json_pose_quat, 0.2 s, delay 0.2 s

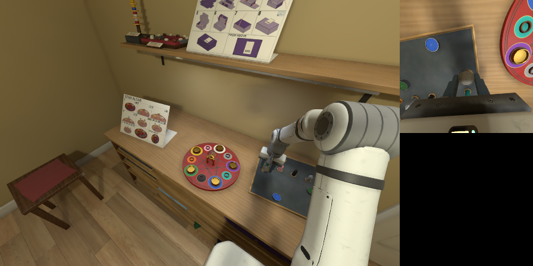R 571 149 100, 1 0 -100, 0 100 0, 37. Base. Camera -6 197 743, 63 42 -65, 55 -83 0
{"arm": {"position": [0.571, 0.149, 0.100], "rotation": [0.004, -0.001, 1.000, -0.001], "gripper": 0.037}, "base": [0.000, 0.000, 0.000]}

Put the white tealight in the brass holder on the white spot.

{"arm": {"position": [0.591, 0.250, 0.102], "rotation": [0.006, -0.001, 1.000, 0.002], "gripper": 0.034}}
